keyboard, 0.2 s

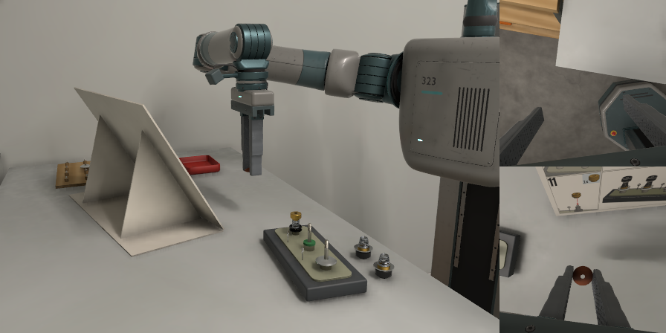R 2 256 946, 0 100 -1, -36 1 93, 31. L 403 163 467, 0 100 0, -62 0 79, 128. Base. Camera 361, 0 26 97, 100 1 0

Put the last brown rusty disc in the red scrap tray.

R> a14 f2 w37 q1 x30
